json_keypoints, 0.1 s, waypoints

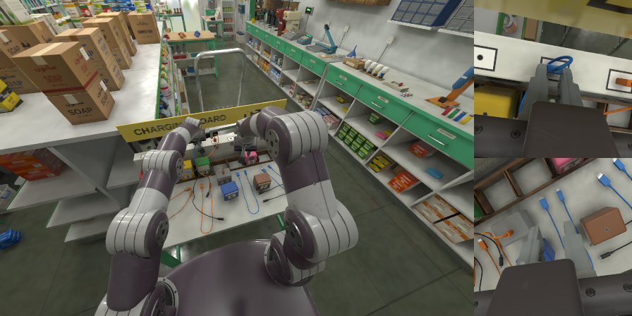R 507 -205 230, 33 -10 -94, -30 -96 0, 26. L 701 2 183, 52 0 -86, 1 -100 0, 16. Base. Camera 19 -24 775, 64 -19 -75, -29 -96 0
{"right": {"points": [467.0, -193.2, 342.5, 513.5, -182.8, 229.9, 499.7, -227.2, 229.7]}, "left": {"points": [639.2, 1.7, 285.4, 701.2, -15.7, 182.5, 701.0, 20.2, 182.6]}, "base": [0.0, 0.0, 0.000]}

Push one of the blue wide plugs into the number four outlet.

{"right": {"points": [467.3, -193.5, 342.0, 513.8, -183.1, 229.5, 500.1, -227.5, 229.3]}, "left": {"points": [637.7, -0.4, 285.5, 699.5, -9.9, 182.6, 699.4, 10.1, 182.6]}, "base": [-0.4, -0.8, 0.001]}
